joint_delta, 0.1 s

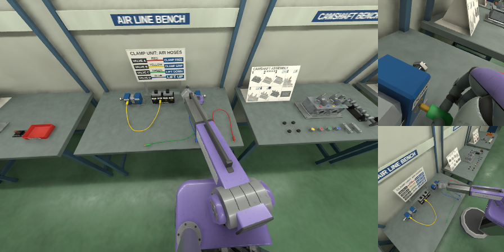R joints -12 77 250 -44 -68 120, 842 46 41, 37 2 -93, 6 -100 0, 0, tips 18 35 106, 19 58 104, 7 33 70, -8 29 64, -17 31 56. Torso joints 707. Base. Camera 28 168 855, 56 -3 -82, -5 -100 0

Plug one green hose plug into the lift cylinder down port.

R501501506500501500500t503528471i506476481m500500500r500500498l501500501 B500500500
